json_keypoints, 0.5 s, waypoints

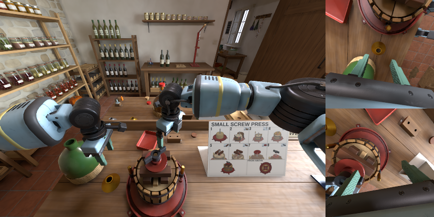R 491 -28 260, 1 0 -100, 78 -63 1, 106. L 420 222 241, 0 1 -100, -100 0 0, 55. Base. Camera 168 0 636, 82 0 -57, 0 -100 0
{"right": {"points": [489.5, -28.2, 379.6, 442.0, 11.9, 259.0, 540.3, -67.7, 260.2]}, "left": {"points": [420.4, 220.9, 360.7, 383.0, 221.6, 240.8, 457.5, 221.9, 240.7]}, "base": [0.0, 0.0, 0.000]}

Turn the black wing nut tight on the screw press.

{"right": {"points": [423.8, -19.5, 378.0, 372.3, 14.1, 257.2, 478.8, -53.6, 258.9]}, "left": {"points": [418.6, 221.4, 360.8, 382.6, 221.6, 240.5, 457.1, 221.7, 241.2]}, "base": [-0.1, -0.2, 0.000]}
